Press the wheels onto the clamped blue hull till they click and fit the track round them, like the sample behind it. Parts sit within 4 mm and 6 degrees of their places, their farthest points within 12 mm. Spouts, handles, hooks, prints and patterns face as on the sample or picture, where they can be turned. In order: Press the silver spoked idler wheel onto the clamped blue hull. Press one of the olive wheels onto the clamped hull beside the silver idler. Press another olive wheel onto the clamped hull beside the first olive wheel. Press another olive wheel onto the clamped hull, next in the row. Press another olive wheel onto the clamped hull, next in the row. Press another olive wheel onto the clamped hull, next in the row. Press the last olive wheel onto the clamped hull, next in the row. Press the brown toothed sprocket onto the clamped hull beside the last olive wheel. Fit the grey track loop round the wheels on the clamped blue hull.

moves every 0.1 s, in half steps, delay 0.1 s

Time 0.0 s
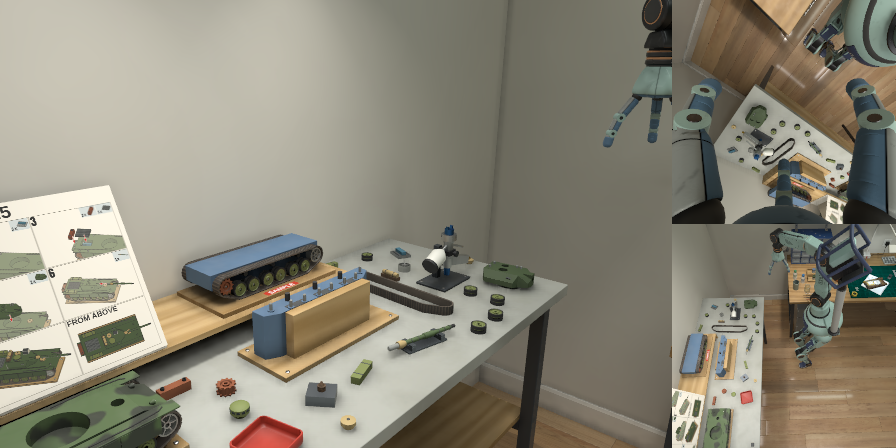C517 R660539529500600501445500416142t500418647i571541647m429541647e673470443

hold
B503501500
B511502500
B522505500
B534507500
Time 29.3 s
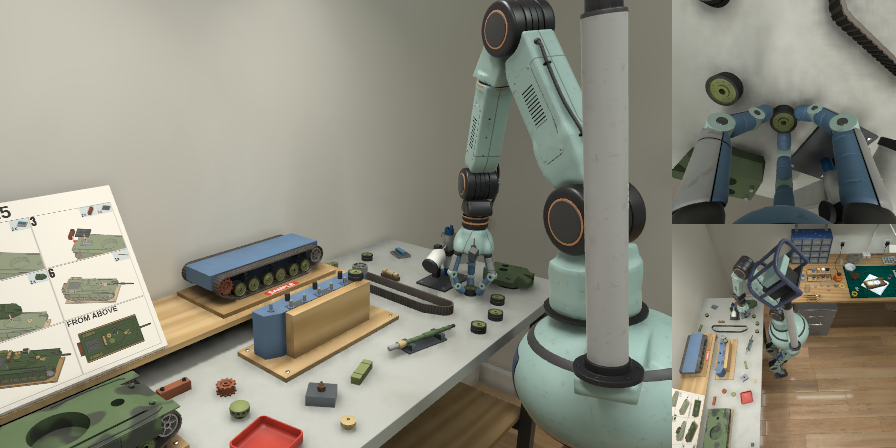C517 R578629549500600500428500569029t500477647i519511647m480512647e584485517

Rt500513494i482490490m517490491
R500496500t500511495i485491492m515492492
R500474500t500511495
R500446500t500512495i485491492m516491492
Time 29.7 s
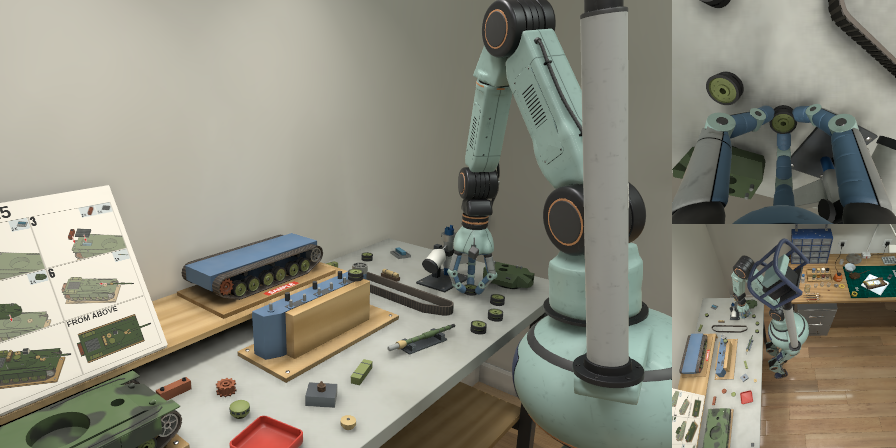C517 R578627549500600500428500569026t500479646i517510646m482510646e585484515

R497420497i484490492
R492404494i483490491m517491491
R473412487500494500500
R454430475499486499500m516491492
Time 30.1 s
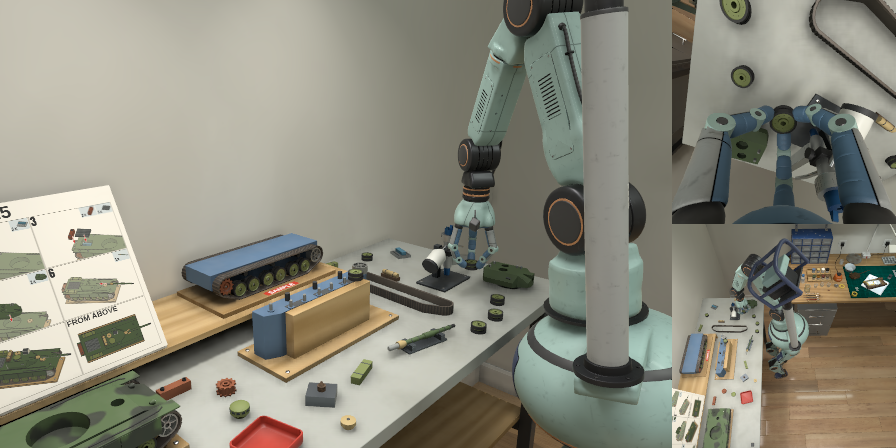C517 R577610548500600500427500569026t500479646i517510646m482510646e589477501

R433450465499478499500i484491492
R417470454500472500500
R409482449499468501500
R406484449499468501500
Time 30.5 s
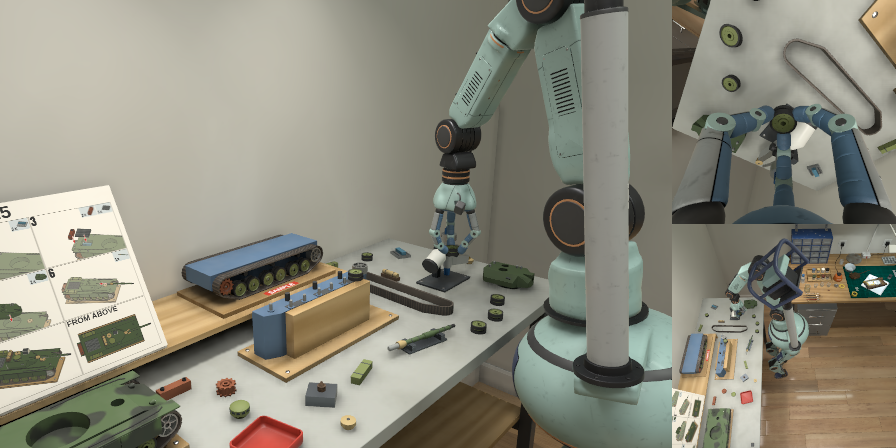C517 R562600539501600501416500555026t500479646i517510646m482510646e590473489

R406484449497470500500
R402484447499470501500
R402486447499470501500
R405486447499470501500
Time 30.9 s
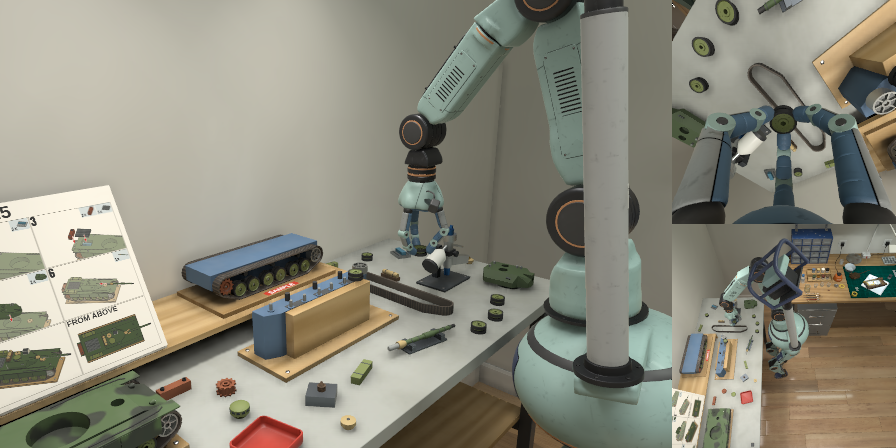C517 R541596527501600501406501534026t500479646i517510646m482510646e588473486

R405486447497470503500
R405486447496468501500
R403486449497470500500
R403486449499470501500i485491492m515492492
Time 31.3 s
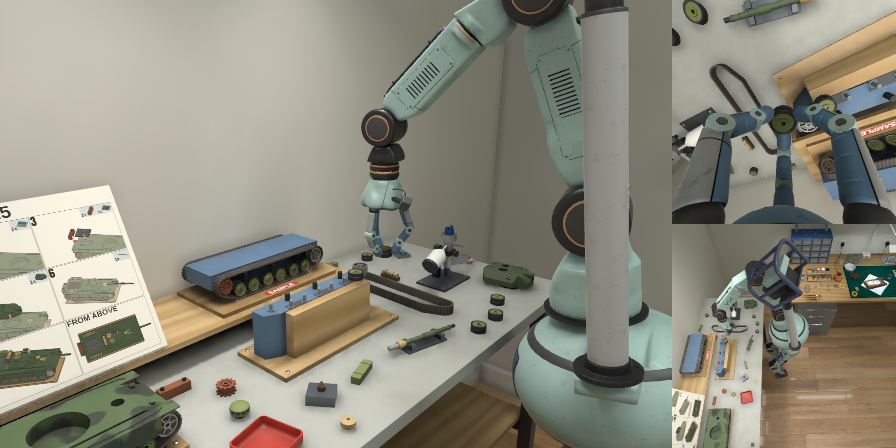C517 R521593515502600500401502512026t500479646i517510646m482510646e581474485

R416488453499474501500
R433490462499478501500
R458494477499486501500
R480498491499494501500
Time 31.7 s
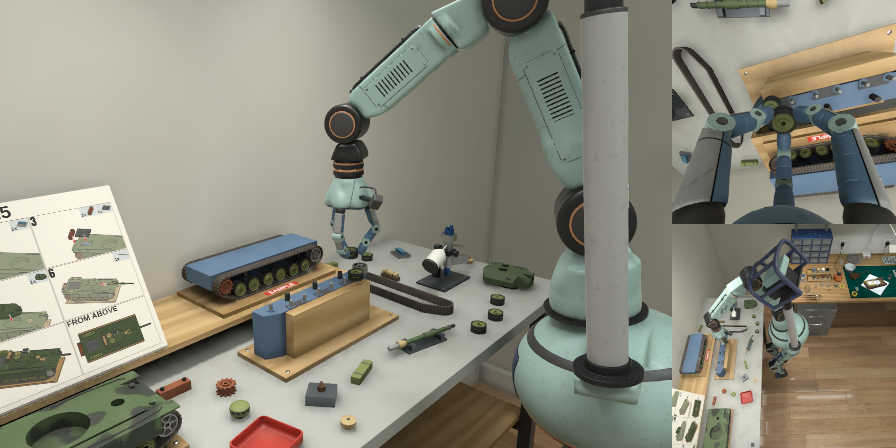C517 R504590506502600500400502493026t500479646i517510646m482510646e572478485

R494500497
R499500499i484490491m516492492
hold
hold
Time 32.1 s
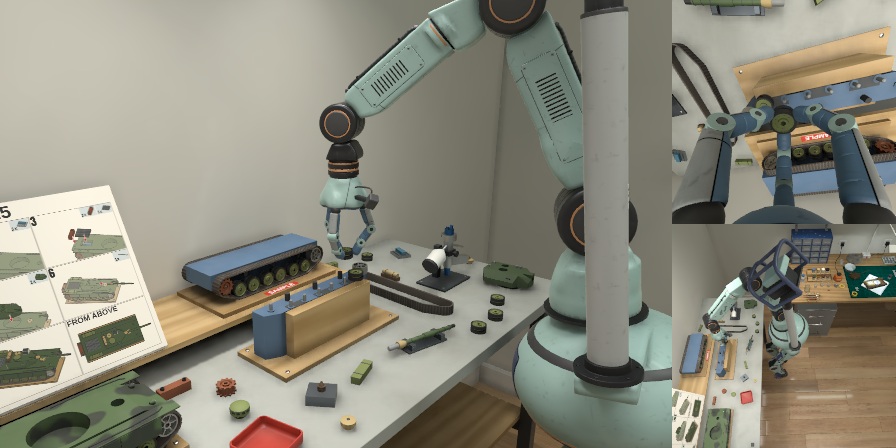C517 R503590505501600499400501492026t500479646i517510646m482511646e571478485

hold
R500518500
R500536500499500501500
R499540501
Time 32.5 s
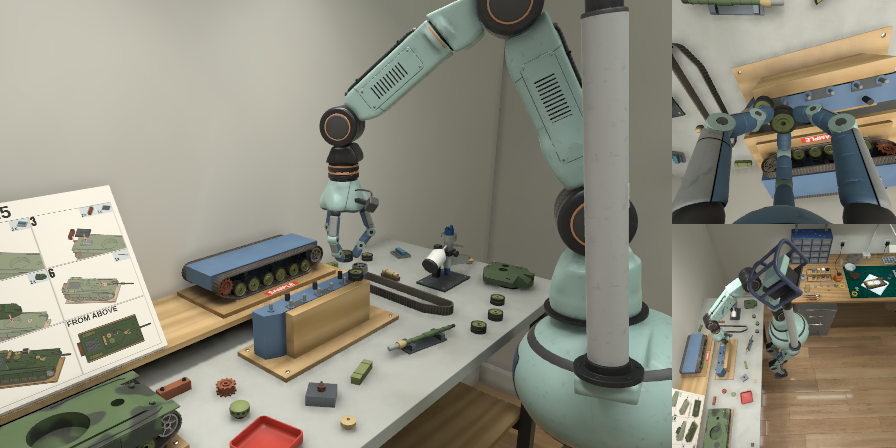C517 R503593505501600499400501492026t500479646i517510646m482511646e569479486

R500536500
R500528500
R500522500
R500518500
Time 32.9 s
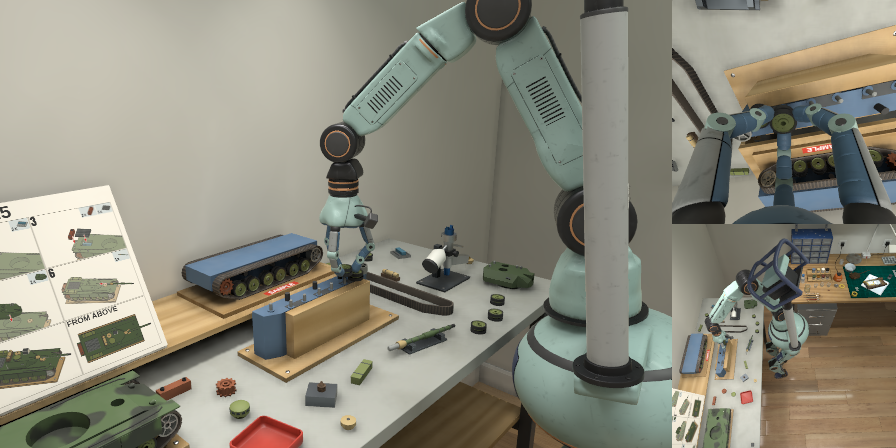C517 R502599505501600499400501492026t500479646i517510646m482511646e566481487

R500516500
R500510500
hold
hold
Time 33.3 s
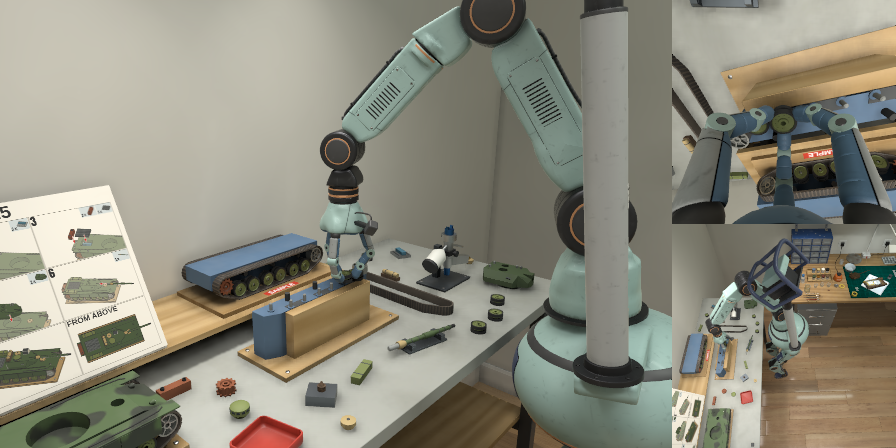C517 R502602505501600499400501492026t500479646i517510646m482511646e564482487

hold
R500502500t500521489i473485482m526485483
R500504500t500532480i462478466m538478468
R500506500t500534477i460477462m540477464
R500508500
R500516500
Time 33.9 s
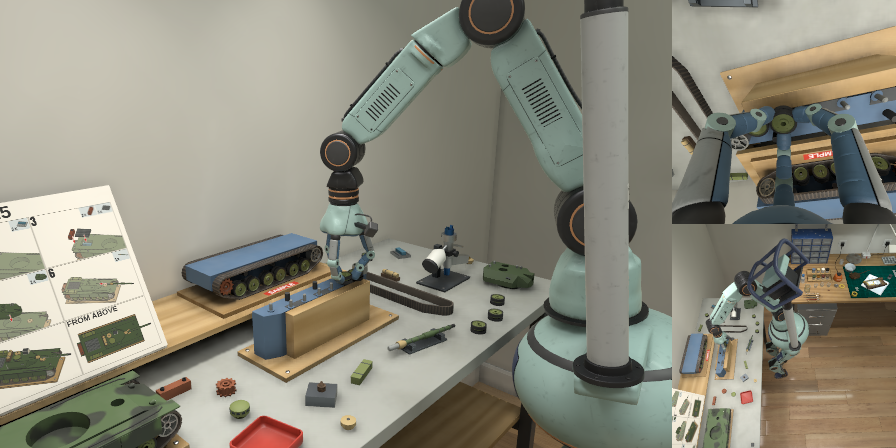C517 R502603505501600499400501492024t500480645i516510645m482510645e564482487

R500524500t500533479
R500530500
R500536500499500499500
R500540500
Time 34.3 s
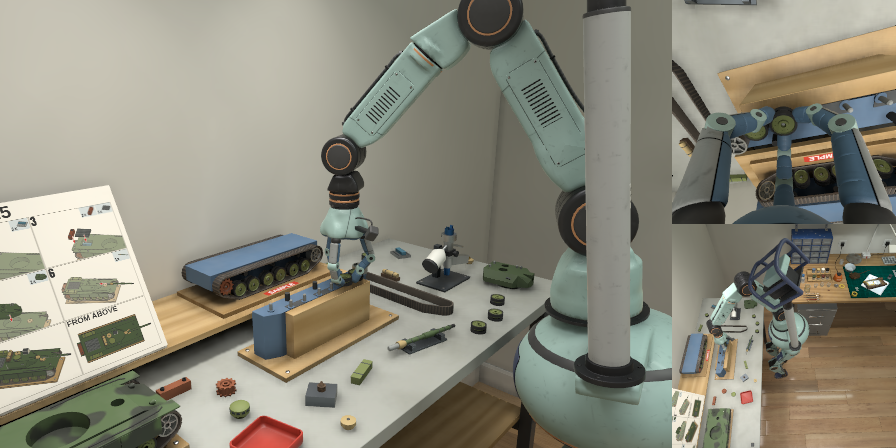C517 R502605505500600499400500492023t500480645i516510644m483510644e563483488

Rt500533478i460477465m539477466
R500524500
R500510500
R500502500
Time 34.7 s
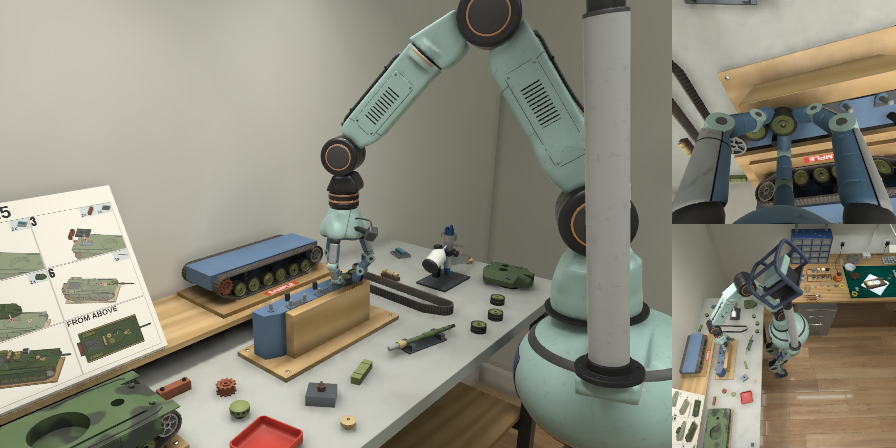C517 R502605505500600499400500492024t500479645i517509644m483510644e563483488

R501498499
R500498500
R500498500
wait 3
Rt500519491i476487486m523487486
R500500500t500501500i499500500m501500500
Rt500498500i501501500m499501500
Rt500496500i503502500m497502500
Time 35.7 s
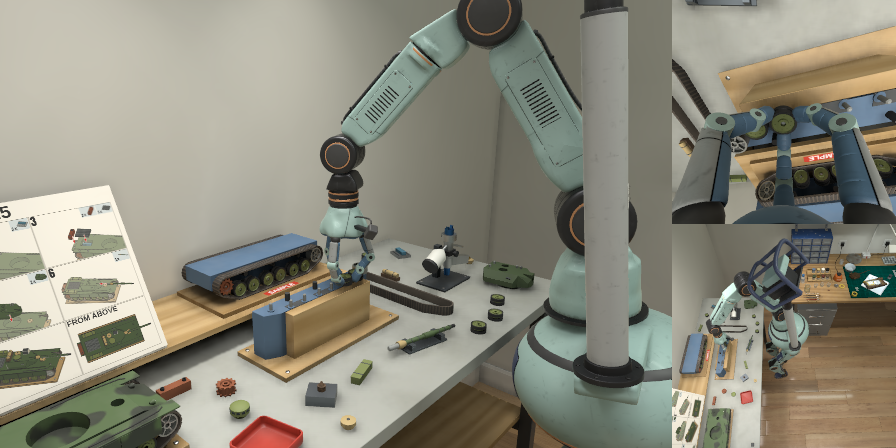C517 R502604505500600498400500492027t500478646i518510645m482511645e563483488

Rt500495499i506503500m495503500
R500500500t500493500i507504501m493504501
Rt500496501m492504502
R500494500t500498501m493503502
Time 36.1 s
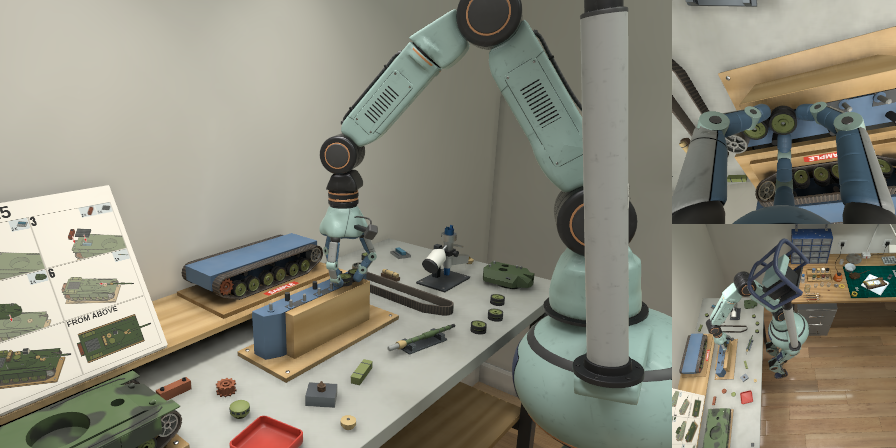C517 R502604505501600498400501492039t500472645i524513646m477514645e563483488

R500474500m494502502
R501456507
R509464538500506500500t500499500m499500500
R514484572500514500500m502499499
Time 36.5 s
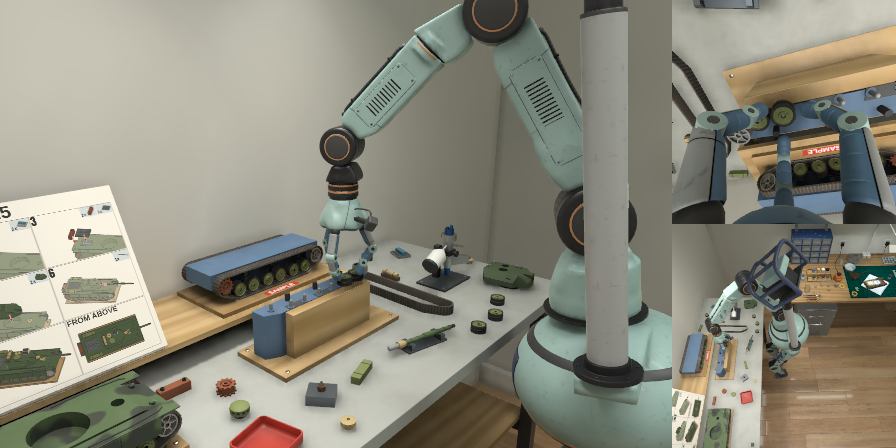C517 R503598506500600499400500493046t500471646i526514646m471516647e567480488

R515502594500516500500m503499499
R516514601501518499500
R519516604501518499500m502499500
R521516602501518499500
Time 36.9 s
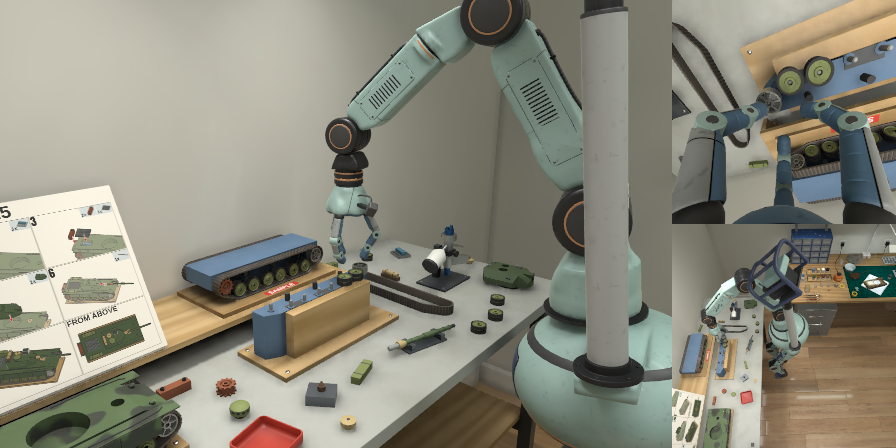C517 R506599527501600498400501506045t500470646i526514646m473516646e566483496

R518516602503518500500
R518518602503518500500
R518518602503518500500
R518518602503518500500
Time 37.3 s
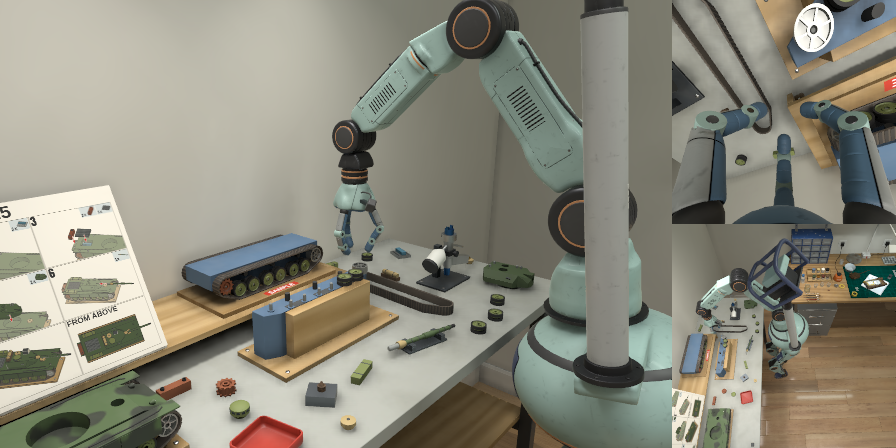C517 R510602550501600498402501519044t500470646i526514646m474515646e563489507

R519516601501518501500
R518516602501518501500
R518518602501518499500
R518518602503518500500
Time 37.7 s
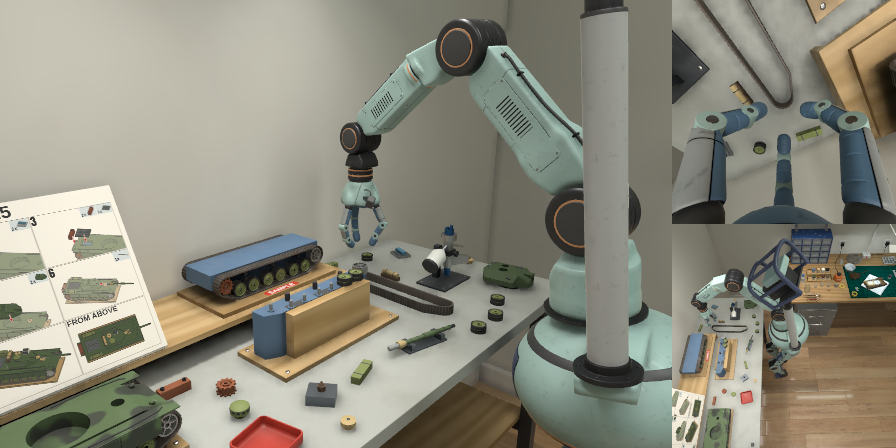C517 R514606572500600499405501532044t500470646i526514646m474515646e562498519

R518516602503518500500
R518516602503518500500
R518518599503520500500
R517522589503522500500
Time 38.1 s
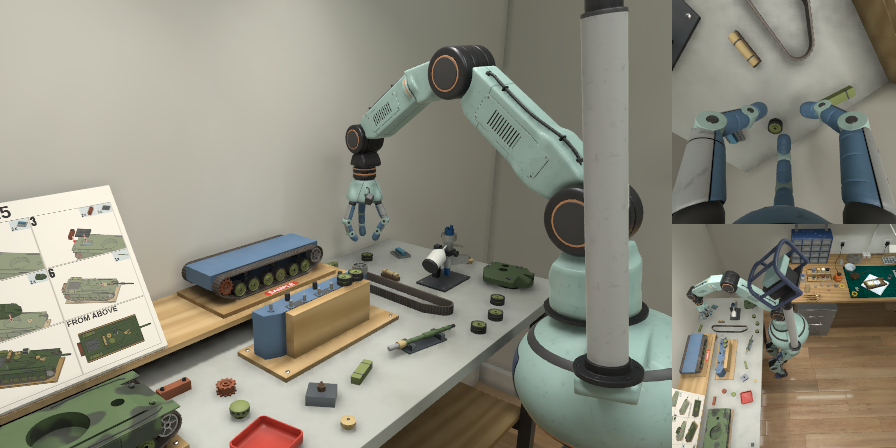C517 R517609595500600499411501545044t500470646i526514646m474515646e561510532

R513536568501518501500
R508548543501512501500
R502536520503508500500
R500518506
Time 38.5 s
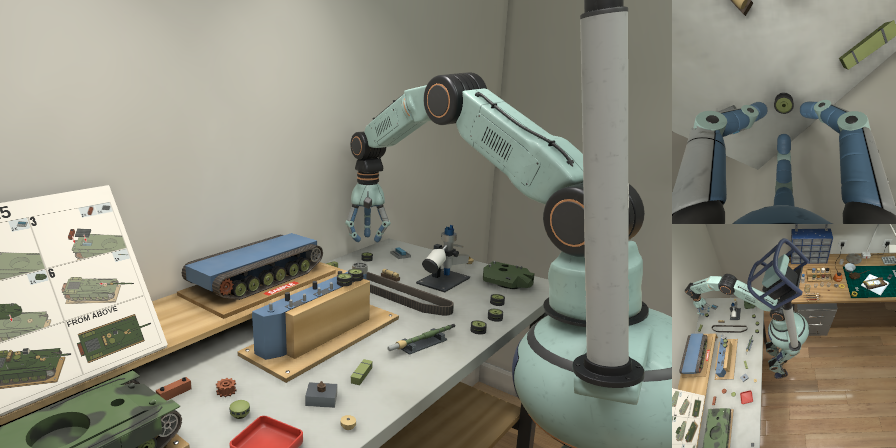C517 R519616607500600499416500555044t500470646i526514646m474515646e561520539

R500506500
R500504500500500500500
hold
hold
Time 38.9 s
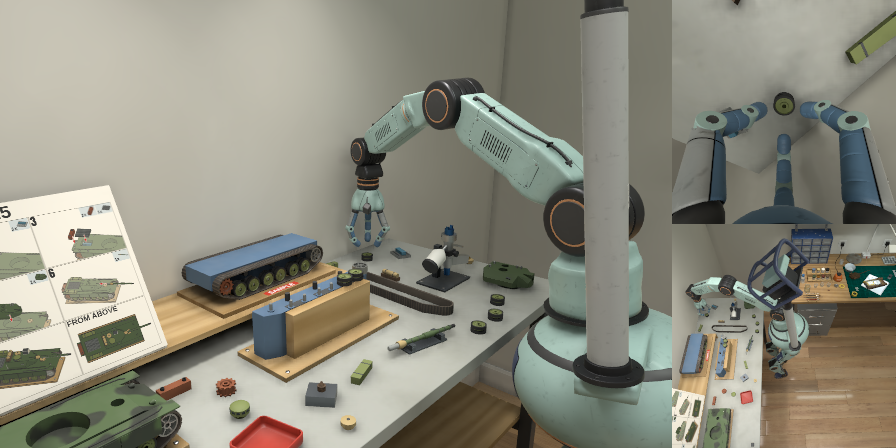C517 R520619608500600500417500557044t500470646i526514646m474515646e561522540

hold
R500520497
R499540499t500505500i496498500m504498500
R500546500500502500500t500509500
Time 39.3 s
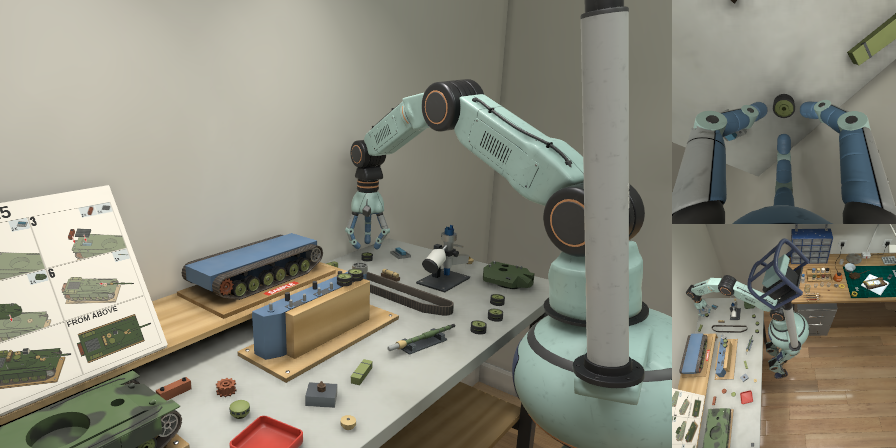C517 R519623608500600500418500557043t500471646i526514646m475515646e560524541

R500536500t500504500m504498500
R500522500t500504500i496498500m504498500
Rt500503500i496498500m504498500
Rm503498500
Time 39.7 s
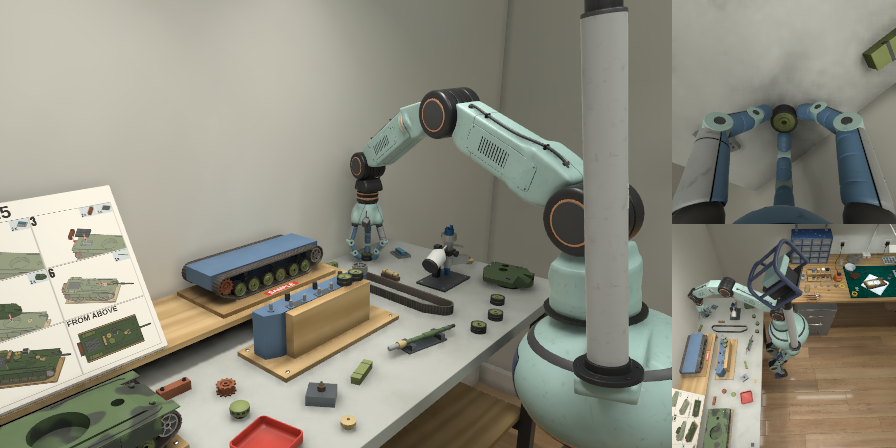C517 R519629608500600500418500557032t500476646i521512646m479512647e560526542

Rt500507497i491495496m509494496
Rt500514493i482490490m519489489
Rt500518491i477487486m523486486
R500496500t500516492i479488488m521488487
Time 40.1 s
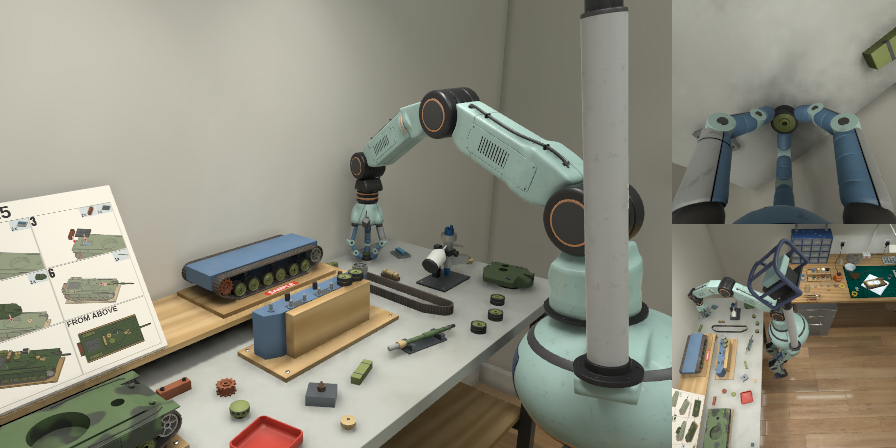C517 R519629608500600500418500557026t500480645i519510645m482511645e560526542

R500476497500494500500t500517492i478487487m522487487
R499452493500490500500
R494434470500486500500t500518491i477488486m522487486
R487430446500484500500
